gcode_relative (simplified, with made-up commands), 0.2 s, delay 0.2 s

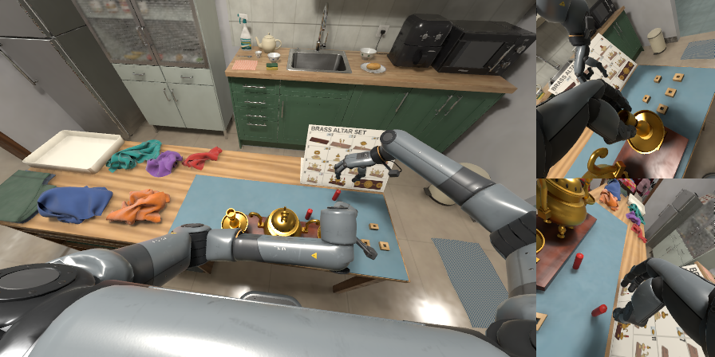R 608 -264 186, 0 0 -100, 27 96 0, 44, tips 17 17 123, 26 77 124, 6 77 125, -13 41 67. L 378 -199 208, 0 -2 -100, -85 52 -1, 26, tips 16 -25 124, 25 -67 125, 6 -68 125, -14 -43 56. Base. Camera 124 8 772, 60 7 -80, 11 -99 0

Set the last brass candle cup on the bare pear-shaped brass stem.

T1 G91 G1 X0.0 Y0.0 Z0.0 A0.0 B0.0 C0.0 S44.0
T2 G91 G1 X3.4 Y5.6 Z29.4 A0.0 B0.0 C-2.0 S42.1
T2 M100 (thumb) -0.1 6.5 -0.1
T2 M100 (index) 1.2 -9.9 0.0
T2 M100 (middle) 0.0 -8.0 0.1
T2 M100 (ring) -0.1 0.9 4.9
